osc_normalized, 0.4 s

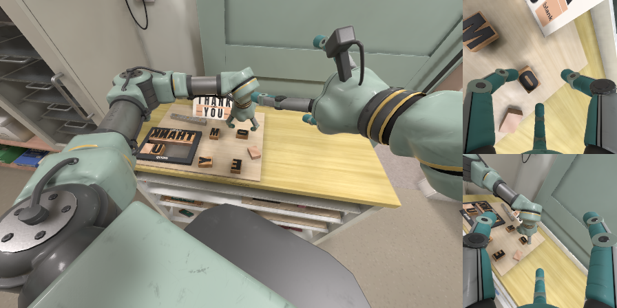R 413 81 379, 60 74 -29, 78 -63 0, 142, tips 0 -82 147, 71 41 147, -71 41 147. L 595 268 91, 40 13 -91, 86 29 42, 77, tips 0 46 146, 40 -23 147, -40 -24 146. Base. Camera 93 39 548, 55 32 -77, 50 -87 0

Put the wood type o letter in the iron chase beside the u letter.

[0.000, 0.000, 0.000, 0.000, 0.000, 0.000, -1.00, 0.000, 0.000, 0.000, 0.000, 0.000, 0.000, 0.000, 0.000, 0.000, 0.047, 0.021, -0.178, 0.000, 0.000, 0.000, 0.08, 0.000, -0.023, -0.003, -0.029, 0.012, -0.002, 0.027, 0.021, -0.004, 0.000, 0.000, 0.000]
